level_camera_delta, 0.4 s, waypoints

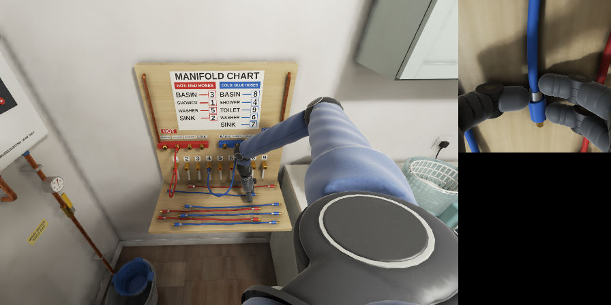R 125 962 849, 19 97 13, 5 -14 99, 11, tips 0 -16 159, 15 13 160, -15 22 160. Base. Head -48 37. Camera 968, 0 60 80, 100 0 0

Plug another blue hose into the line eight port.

R500502499500500500489t500513492i500488493m500487495 B500500500
